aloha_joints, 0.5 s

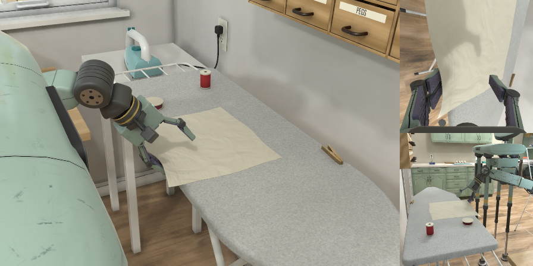R joints -5 89 74 126 102 70 57, 438 -474 915, 1 -64 -77, 1 -77 64, 84. Torso joints 590. Camera -326 -158 1429, 78 -39 -49, -44 -90 1
[-0.091, 1.555, 1.285, 2.192, 1.786, 1.216, 0.991, 0.70, 0.590]

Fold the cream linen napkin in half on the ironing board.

[-0.119, 1.545, 1.258, 2.220, 1.768, 1.238, 0.998, 0.49, 0.590]
